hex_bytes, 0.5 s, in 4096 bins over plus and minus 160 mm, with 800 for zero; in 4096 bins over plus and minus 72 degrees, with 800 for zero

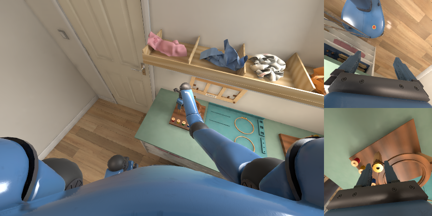R 162 772 522, 0 100 0, 66 0 75, 36. L -212 789 60, 0 100 0, -100 0 0, 94. Base. Camera 1735, 0 84 55, 100 0 0

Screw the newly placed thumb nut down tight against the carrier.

7FD7FD80780380117F9CC800800800800800800000800800800
